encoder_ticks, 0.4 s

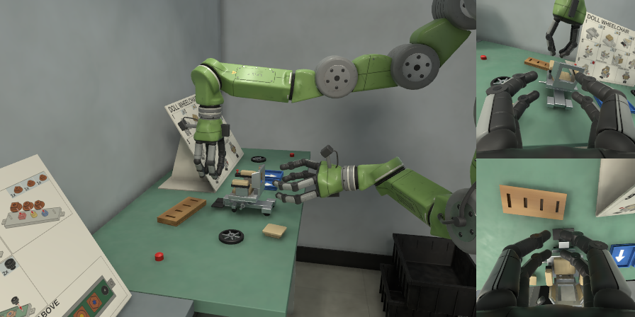R joints -12 37 33 26 141 116 -119, 654 -77 909, 2 0 -100, 4 -100 0, 13, tips 19 -15 147, 18 14 147, -18 15 147, -18 -15 147. L joints -65 -17 15 91 -59 -74 -149, 452 -71 907, 98 -3 -17, 1 -97 24, 57, tips 18 37 146, 18 -36 146, -18 -36 146, -18 36 146. Torso joints 736. Base. Camera 254 813 1245, 32 -90 -29, -94 -34 -1
1912,2472,2420,2346,3653,3370,693,13,19,-15,147,18,14,147,-18,15,147,-18,-15,147,1313,1855,2223,3078,1379,1205,351,57,18,37,146,18,-36,146,-18,-36,146,-18,36,146,736,0,0,2048

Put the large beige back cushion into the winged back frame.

1912,2480,2424,2340,3647,3380,687,13,19,-14,147,18,15,147,-18,14,147,-18,-15,147,1432,1648,2343,3335,1803,1242,247,60,18,38,146,18,-38,146,-18,-38,147,-18,38,146,736,0,0,2048
